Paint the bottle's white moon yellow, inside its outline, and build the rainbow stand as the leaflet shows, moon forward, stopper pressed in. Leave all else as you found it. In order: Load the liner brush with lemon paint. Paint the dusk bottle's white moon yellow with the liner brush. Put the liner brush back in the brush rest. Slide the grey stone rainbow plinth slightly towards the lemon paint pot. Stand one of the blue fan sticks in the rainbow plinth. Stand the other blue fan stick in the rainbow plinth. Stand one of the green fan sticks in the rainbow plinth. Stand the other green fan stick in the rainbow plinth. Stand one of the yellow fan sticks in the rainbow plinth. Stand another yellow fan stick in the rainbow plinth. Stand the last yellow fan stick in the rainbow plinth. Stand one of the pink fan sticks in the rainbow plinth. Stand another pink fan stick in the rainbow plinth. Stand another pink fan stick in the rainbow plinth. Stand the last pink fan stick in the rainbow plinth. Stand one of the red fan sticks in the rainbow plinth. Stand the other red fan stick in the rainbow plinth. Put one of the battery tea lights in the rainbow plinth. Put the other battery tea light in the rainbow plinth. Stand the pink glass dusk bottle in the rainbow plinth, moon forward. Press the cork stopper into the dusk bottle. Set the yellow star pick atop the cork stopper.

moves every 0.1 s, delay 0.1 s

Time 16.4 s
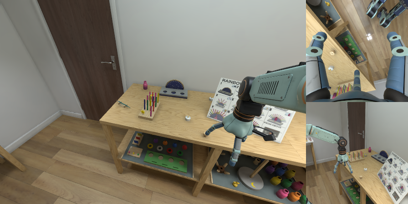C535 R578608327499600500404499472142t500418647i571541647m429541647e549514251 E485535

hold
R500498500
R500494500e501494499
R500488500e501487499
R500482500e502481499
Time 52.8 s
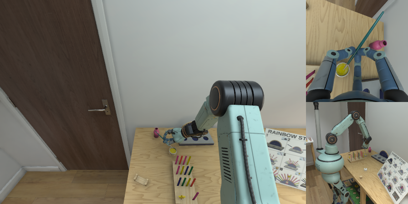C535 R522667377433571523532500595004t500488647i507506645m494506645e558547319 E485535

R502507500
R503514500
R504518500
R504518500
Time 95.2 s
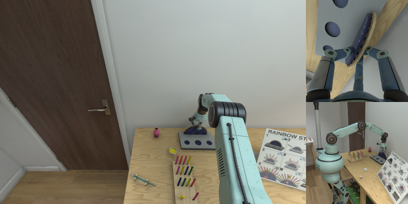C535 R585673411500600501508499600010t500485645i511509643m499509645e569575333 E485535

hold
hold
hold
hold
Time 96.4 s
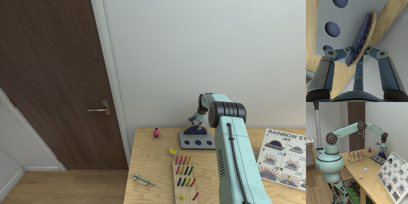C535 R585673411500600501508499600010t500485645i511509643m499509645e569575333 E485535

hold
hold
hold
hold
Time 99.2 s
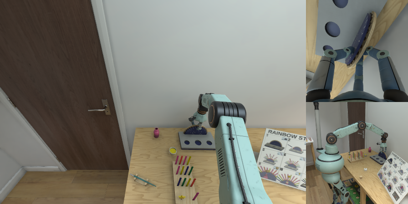C535 R585673411500600501508499600010t500485645i511509643m499509645e569575333 E485535

hold
hold
hold
hold
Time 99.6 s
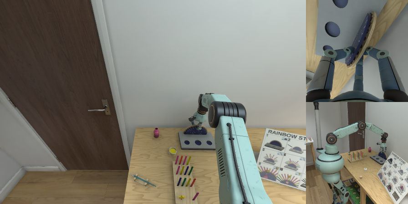C535 R585673411500600501508499600010t500485645i511509643m499509645e569575333 E485535

hold
hold
hold
hold
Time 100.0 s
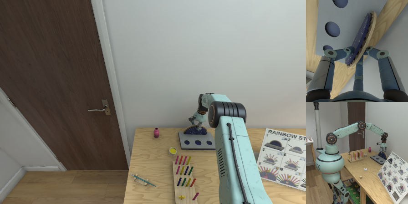C535 R585673411500600501508499600010t500485645i511509643m499509645e569575333 E485535

hold
hold
hold
hold
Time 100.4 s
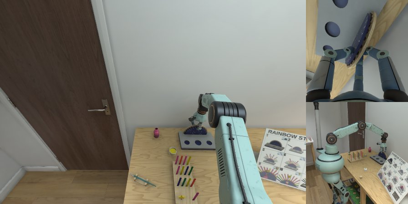C535 R585673411500600501508499600010t500485645i511509643m499509645e569575333 E485535

hold
hold
hold
hold
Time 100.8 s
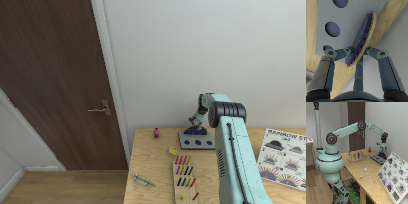C535 R585673411500600501508499600010t500485645i511509643m499509645e569575333 E485535

hold
hold
hold
hold
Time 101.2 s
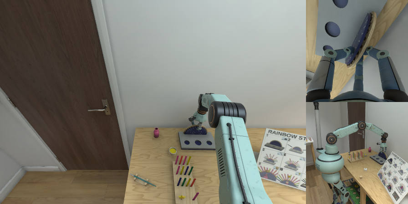C535 R585673411500600501508499600010t500485645i511509643m499509645e569575333 E485535

hold
hold
hold
hold
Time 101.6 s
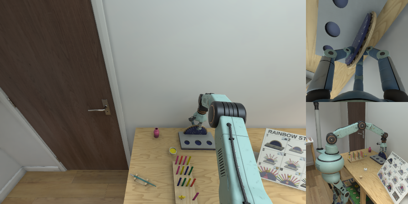C535 R585673411500600501508499600010t500485645i511509643m499509645e569575333 E485535

hold
hold
hold
hold
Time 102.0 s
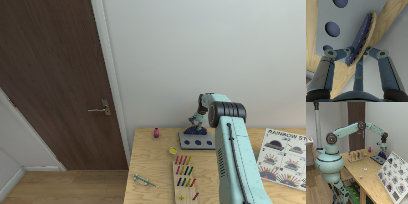C535 R585673411500600501508499600010t500485645i511509643m499509645e569575333 E485535

hold
hold
hold
hold
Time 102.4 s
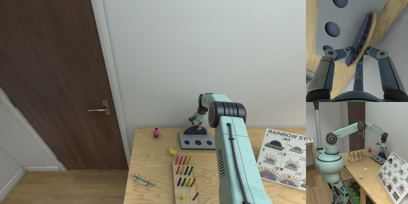C535 R585673411500600501508499600010t500485645i511509643m499509645e569575333 E485535

hold
hold
hold
hold
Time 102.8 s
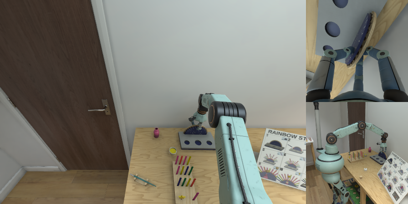C535 R585673411500600501508499600010t500485645i511509643m499509645e569575333 E485535

hold
hold
hold
hold
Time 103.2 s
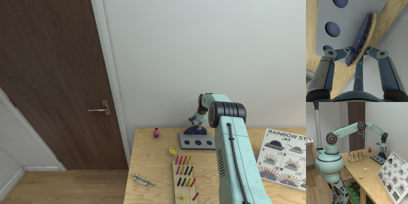C535 R585673411500600501508499600010t500485645i511509643m499509645e569575333 E485535

hold
hold
hold
hold
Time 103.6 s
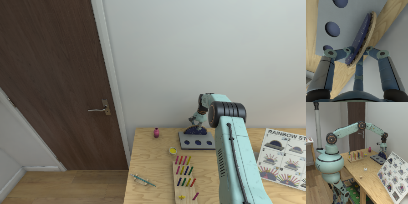C535 R585673411500600501508499600010t500485645i511509643m499509645e569575333 E485535

hold
Ri491478489m509472485
hold
hold
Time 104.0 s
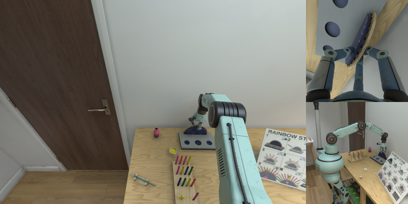C535 R585673411500600501508499600010t500485645i511509643m499509645e569575333 E485535

hold
hold
hold
hold
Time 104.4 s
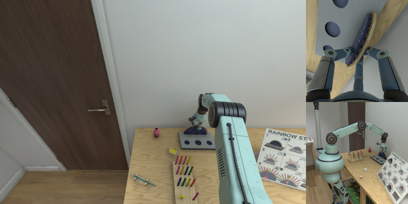C535 R585673411500600501508499600010t500485645i511509643m499509645e569575333 E485535

hold
hold
hold
hold
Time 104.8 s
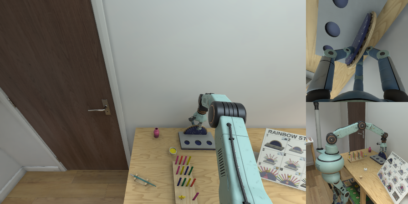C535 R585673411500600501508499600010t500485645i511509643m499509645e569575333 E485535

hold
hold
hold
hold
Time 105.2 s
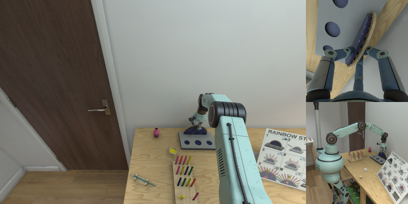C535 R585673411500600501508499600010t500485645i511509643m499509645e569575333 E485535

hold
hold
hold
hold
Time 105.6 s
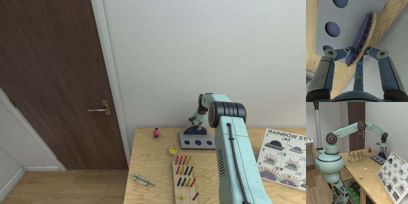C535 R585673411500600501508499600010t500485645i511509643m499509645e569575333 E485535

hold
hold
hold
hold
